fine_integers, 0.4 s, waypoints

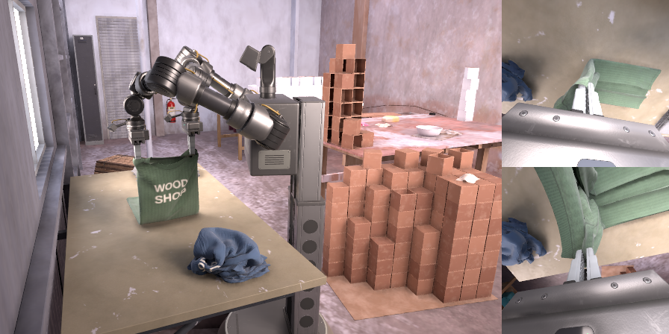R 353 38 1109, 0 0 -100, 30 -95 0, 7. L 549 98 1091, 0 0 -100, 30 -95 0, 2. Base. Camera 240 1550 1467, -8 -96 -27, -100 8 0
35284,3782,110868,-31007,-4763,15,681,54893,9831,109129,31029,4809,21,249,0,0,0

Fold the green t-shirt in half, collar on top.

35140,4579,110862,-30953,-5138,20,742,54627,11087,109058,30972,5169,23,106,0,0,-54
